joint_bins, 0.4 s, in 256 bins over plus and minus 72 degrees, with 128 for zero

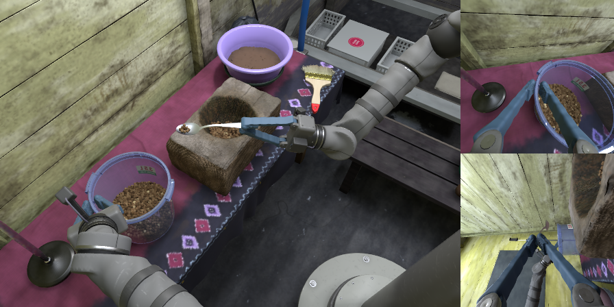R joints 36 29 -94 78 -76 -70 74, 565 -38 210, 84 49 23, 20 11 -97, 1. L joints 38 28 -33 54 -120 40 -48, 763 298 159, 70 -35 -61, -45 -89 0, 9. Camera 306 434 850, 31 -49 -81, -85 -52 -2

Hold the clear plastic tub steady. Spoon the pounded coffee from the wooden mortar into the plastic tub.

133 112 125 113 127 132 130 0 128 128 128 128 128 128 128 0
